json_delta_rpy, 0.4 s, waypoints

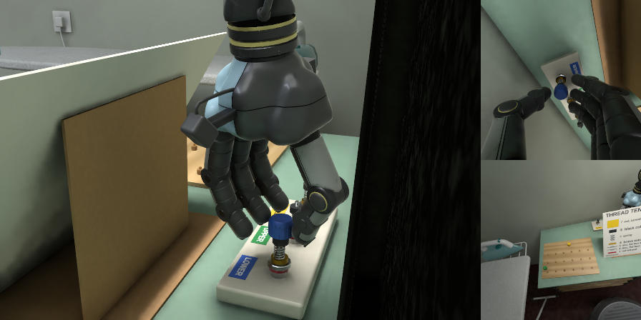R 786 -123 857, 10 18 -98, -86 52 0, 35, tips 0 -30 176, 30 27 178, 0 28 178, -30 27 178. Camera 843 -566 1077, -21 92 -34, 97 23 2

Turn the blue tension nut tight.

{"arm": {"position": {"x": -0.6, "y": 0.7, "z": -1.3}, "rotation": {"roll": 0.0, "pitch": 0.0, "yaw": -0.2}, "thumb": {"thumb_x": 0.0, "thumb_y": -0.2, "thumb_z": -0.5}, "index": {"index_x": 0.0, "index_y": 0.3, "index_z": 0.1}, "middle": {"middle_x": 0.0, "middle_y": -0.1, "middle_z": -0.4}, "ring": {"ring_x": 0.0, "ring_y": 0.3, "ring_z": 0.1}}}
